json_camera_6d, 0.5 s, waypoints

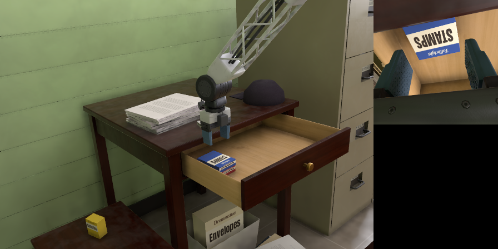R 104 46 1220, 8 93 36, 81 -27 53, 68. Camera 607, -8 -93 -35
{"arm": {"position": [0.104, 0.046, 1.220], "rotation": [-0.588, -0.246, 0.771, 0.805, -0.268, 0.529], "gripper": 0.068}}

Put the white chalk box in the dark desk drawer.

{"arm": {"position": [0.082, -0.040, 1.270], "rotation": [-0.408, -0.295, 0.864, 0.910, -0.211, 0.357], "gripper": 0.068}}
